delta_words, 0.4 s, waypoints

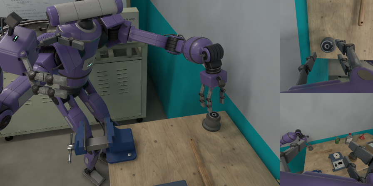R -159 279 458, 96 29 -4, -12 27 -95, 128. L 347 666 764, 18 97 -16, -92 11 -37, 72. Camera 1704, 0 62 78, 100 0 0

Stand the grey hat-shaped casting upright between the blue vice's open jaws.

R right 0 L right 11 down 39 near 15 tipaway 7 tipleft 8 open 1
